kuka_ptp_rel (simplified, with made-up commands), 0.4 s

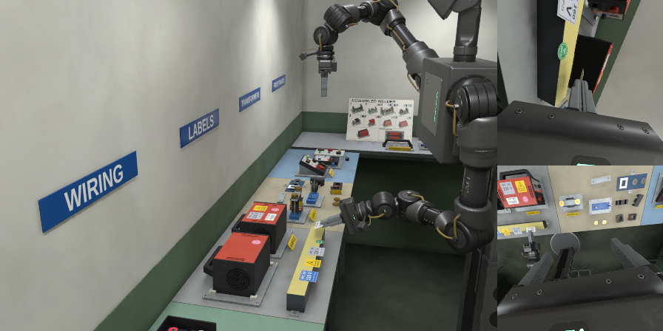R joints -30 140 43 113 -73 38 150, 451 -357 1359, 0 0 -100, 0 -100 0, 110. L joints -7 -5 -56 97 53 -21 78, 438 -19 953, 91 -11 -39, 39 -5 92, 0. Torso joints 929. Base. Camera 479 1523 1612, 14 -95 -28, -99 -14 -1

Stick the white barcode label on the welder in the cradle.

R: PTP_REL {A1 0.14, A2 -0.28, A3 -0.03, A4 0.31, A5 -0.01, A6 -0.13, A7 0.06}
L: PTP_REL {A1 4.75, A2 6.91, A3 6.73, A4 10.80, A5 -3.06, A6 -16.48, A7 -1.14}
L: GRIP(0.4)
